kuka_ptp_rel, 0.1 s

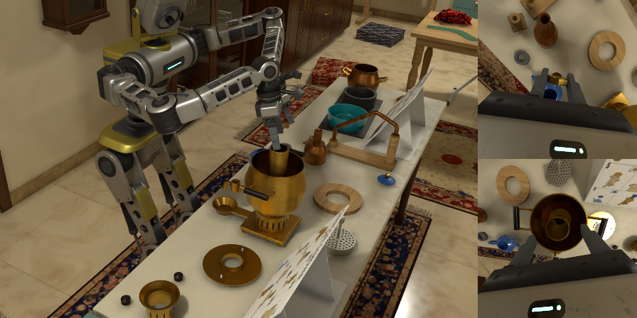R joints 93 26 -71 80 -99 98 31, 551 -112 331, 24 9 -97, 35 -94 0, 85. L joints 112 47 -116 120 -106 83 112, 442 231 218, 33 27 -90, 62 -78 -1, 35. Torso joints 406. Base. Camera 1059 -1326 1056, -39 76 -52, 87 49 5

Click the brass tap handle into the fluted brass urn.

L: PTP_REL {A1 -0.59, A2 -3.88, A3 0.99, A4 -0.31, A5 0.31, A6 -0.12, A7 0.80}
L: GRIP(0.4)
